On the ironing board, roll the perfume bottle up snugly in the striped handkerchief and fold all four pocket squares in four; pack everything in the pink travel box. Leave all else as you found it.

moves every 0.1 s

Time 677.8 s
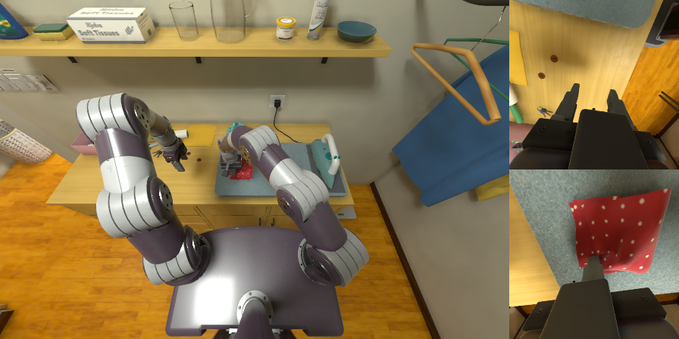C558 R471690363500600500600500502000e502586322 L418662359500600500500500400054e434556311 E500557

R502500494
R502500493
R502501493
R502501494
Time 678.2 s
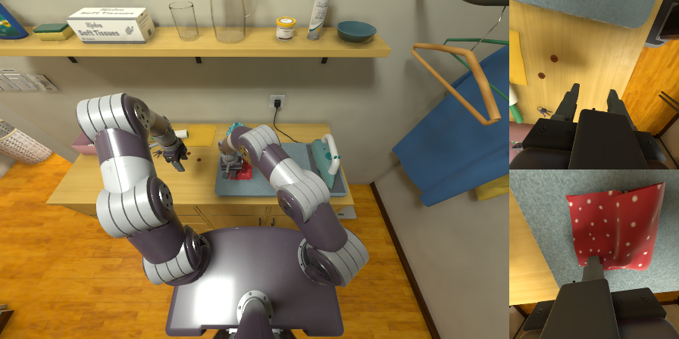C558 R471690361500600500600500502000e502585321 L418662359500600500500500400054e434556312 E500557

R501501495
hold
hold
hold
R501493499
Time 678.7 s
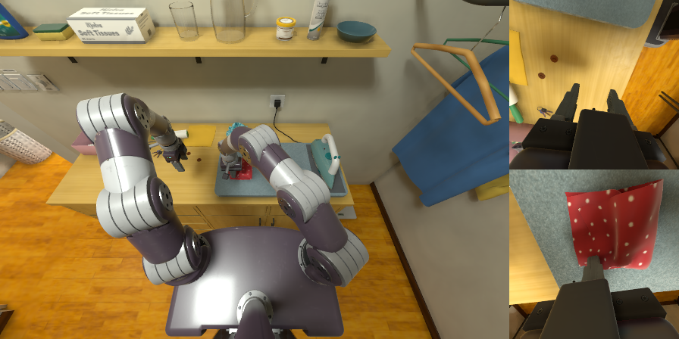C558 R471690360500600500600500502000e502584321 L418662359500600500500500400054e434556312 E500557

R502487498
R502484498500501499500
R502482499500501499520
R505481498
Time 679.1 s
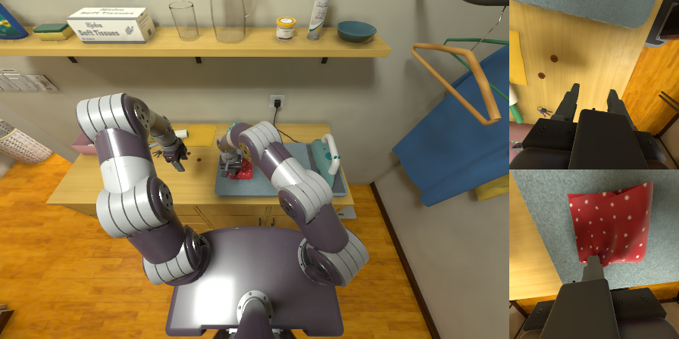C558 R472684360501600500600499502000e503580319 L418662359500600500500500400054e434556312 E500557

R510480497
R516479496
R522478495
R528477494
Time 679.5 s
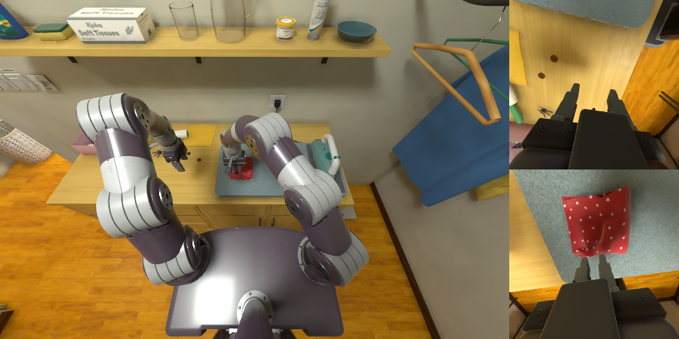C558 R478676359500600500600500502020e508571317 L418662359500600500500500400054e434556312 E500557

R529478493
R519485495
hold
R501499499
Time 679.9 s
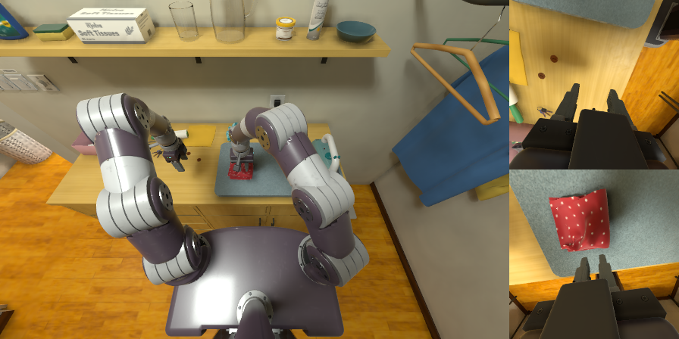C558 R485670358500600500600500502020e512564315 L418662359500600500500500400054e434556312 E500557

hold
R500501500500500500480
R495507507
R488514514
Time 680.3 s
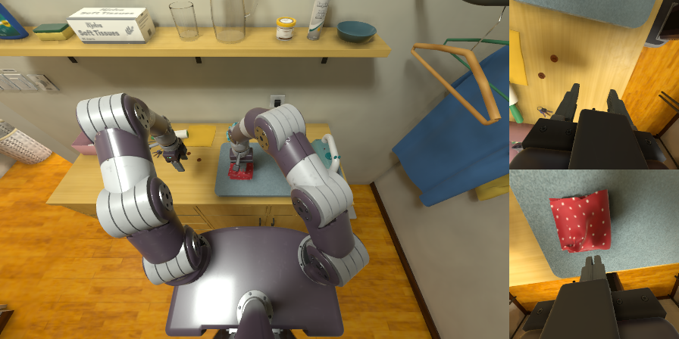C558 R484671359501600500600499502000e512566316 L418662359500600500500500400054e434556312 E500557

R486518517
R487519515
R490518511
R493517508
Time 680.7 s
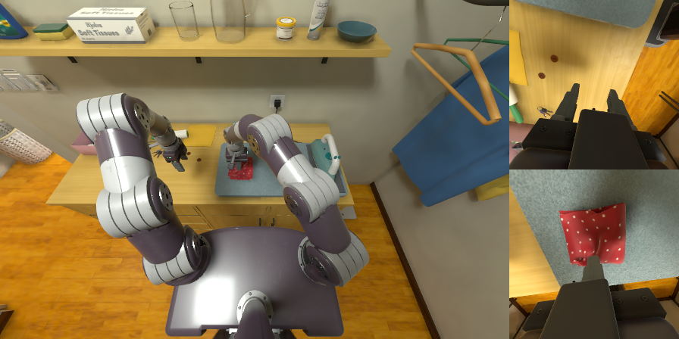C558 R479679365501600499600499502000e508577321 L418662359500600500500500400054e435556311 E500557

R496517505501500501500
R497517503
R498516502
R499514501
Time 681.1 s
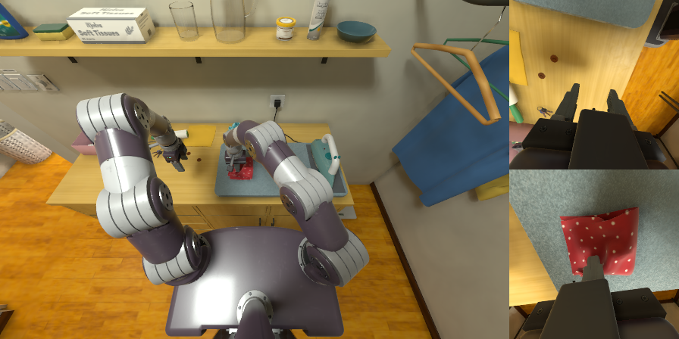C558 R476687367501600500600499502000e506584324 L418662359500600500500500400054e434556311 E500557

R500508500
R501502499
hold
R501499499
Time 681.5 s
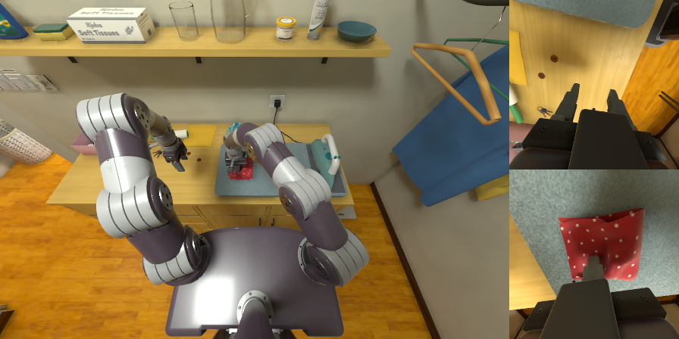C558 R476689367500600500600500502000e506586324 L418662359500600500500500400054e434556311 E500557

hold
hold
R501500499
hold
R501501499
